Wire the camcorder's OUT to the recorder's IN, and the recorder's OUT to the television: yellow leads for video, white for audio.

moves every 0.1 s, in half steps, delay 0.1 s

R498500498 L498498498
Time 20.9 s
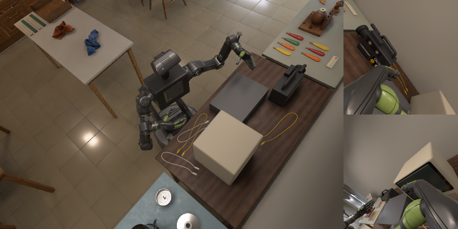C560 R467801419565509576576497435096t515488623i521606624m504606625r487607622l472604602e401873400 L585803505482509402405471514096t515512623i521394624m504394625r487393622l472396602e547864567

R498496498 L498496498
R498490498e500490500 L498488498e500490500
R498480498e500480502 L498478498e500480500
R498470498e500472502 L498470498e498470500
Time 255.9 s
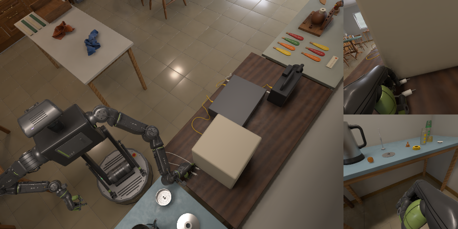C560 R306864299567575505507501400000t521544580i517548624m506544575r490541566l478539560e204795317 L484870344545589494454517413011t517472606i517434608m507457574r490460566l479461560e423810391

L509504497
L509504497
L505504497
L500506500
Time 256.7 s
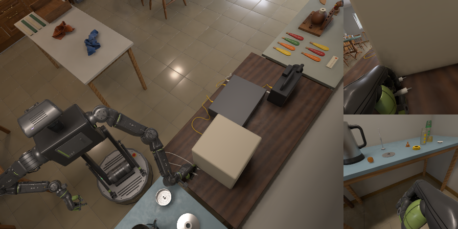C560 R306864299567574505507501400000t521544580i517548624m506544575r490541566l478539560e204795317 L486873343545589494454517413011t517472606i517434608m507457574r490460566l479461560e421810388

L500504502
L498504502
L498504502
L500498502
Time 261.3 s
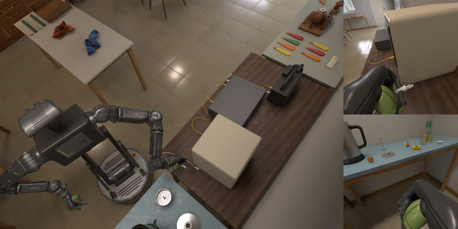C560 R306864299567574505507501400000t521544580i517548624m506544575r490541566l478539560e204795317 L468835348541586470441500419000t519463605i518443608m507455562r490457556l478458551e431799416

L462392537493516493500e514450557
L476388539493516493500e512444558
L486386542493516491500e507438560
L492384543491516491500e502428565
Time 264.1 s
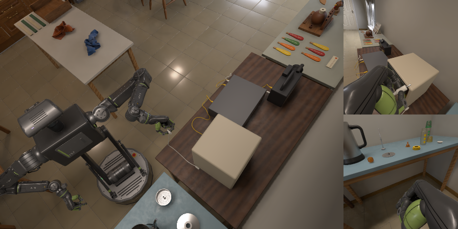C560 R306864299567574505507500400000t521544580i517548624m506544575r490541566l478539560e204795317 L460767371540571442417500444000t519463606i518443608m507455562r490457556l478458551e422753458

L500498498
hold
hold
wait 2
Lt502476483i507527476 B500501500
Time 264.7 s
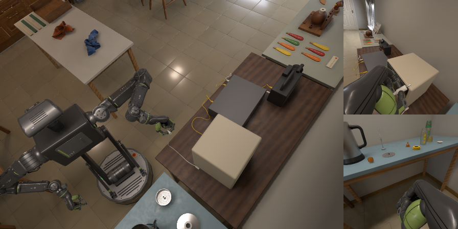C560 R306864299567574505507500400000t521544580i517548624m506544575r490541566l478539560e204795317 L460767371540571442417500443000t519463606i518443608m507455562r490457556l478458551e422754458

B499502501
B499503501
B498504502
B498504502
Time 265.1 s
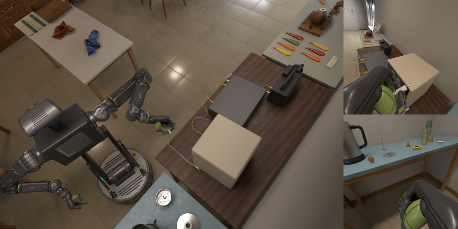C560 R306864300567574505507500400000t521544580i517548624m506544575r490541566l478539560e205795318 L461767373540571442418500443000t518463606i518443608m507455562r490457556l478458551e422754459

B498505502
B498506502
B497507503
B496508503
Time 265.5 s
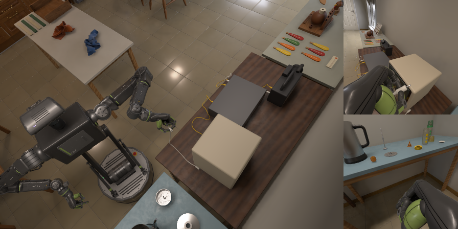C560 R309864303567574506508500400000t521544580i517548624m506544575r490541566l478539560e207795319 L462767376540571442418500443000t518463606i518443608m507455562r490457556l478458551e423754462

B496509504
B496509504
B496510504
B496511504
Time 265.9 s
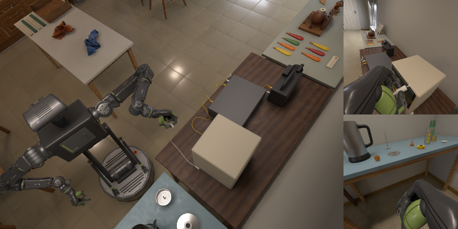C560 R312864307566574506509500400000t521544580i517548624m506544575r490541566l478539560e210795322 L465767382541571443419500442000t518463606i518443608m507455562r490457556l478458551e425754468

B495511505
B495511505
B495512505
B494513505
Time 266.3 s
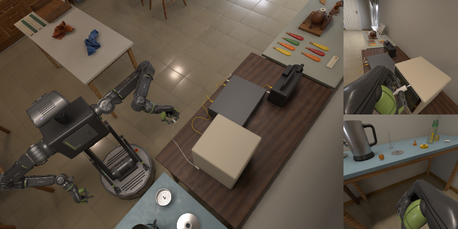C560 R316864311566574507511500401000t521544580i517548624m506544575r490541566l478539560e214795325 L468767389542571443420500440000t518463606i518443608m507455562r490457556l478458551e426754474

B494514506
B494514506
B494514506
B494515506
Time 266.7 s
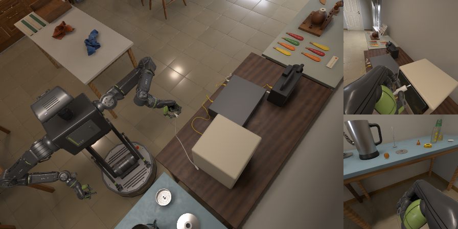C560 R321864317566575509512500401000t521544580i517548624m506544575r490541566l478539560e218795330 L471767398543571444421500439000t518463606i518443608m507455562r490457556l478458551e428754482

B494515506
B493515506
B493515506
B494516507
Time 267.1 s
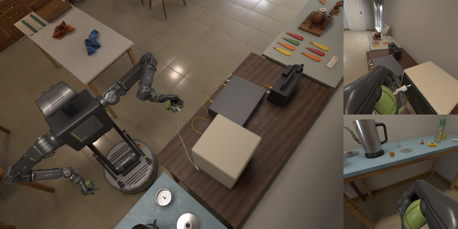C560 R326864324566574510514500401000t521544580i517548624m506544575r490541566l478539560e223795334 L475767407544571445422500437000t518463606i518443608m507455562r490457556l478458551e430754491

B494516507
B493515507
B493515506
B493516506
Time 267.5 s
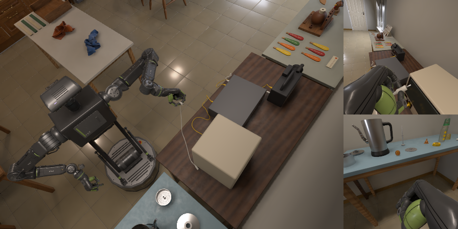C560 R331864331566575511516500401000t521544580i517548624m506544575r490541566l478539560e228795339 L478767417545571446423500436000t518463606i518443608m507455562r490457556l478458551e431754499

B494516506
B494515507
B494515507
B493515506
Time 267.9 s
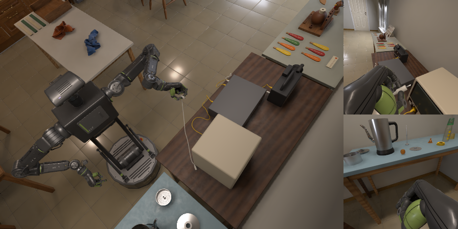C560 R336864337566575513518500402000t521544580i517548624m506544575r490541566l478539560e233795343 L481767427546571447425500434000t518463606i518443608m507455562r490457556l478458551e433754508

Lt503476484i507527475 B493514506
B494514506
B495514506
B495513505
